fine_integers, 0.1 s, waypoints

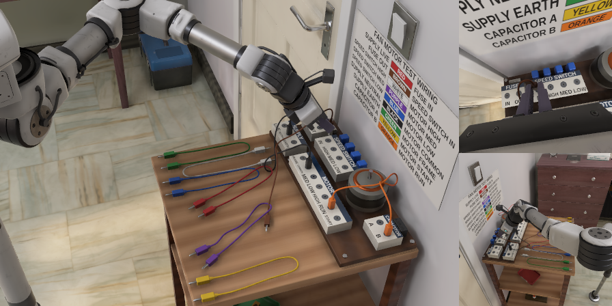R 863 -186 911, 61 -19 -77, -30 -95 0, 10. Base. Camera 80 -944 1802, 41 61 -68, 83 -56 -1
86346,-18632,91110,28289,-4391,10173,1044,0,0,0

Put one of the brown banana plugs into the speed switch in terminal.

86329,-18639,90877,28398,-4270,10191,48,-7,40,1
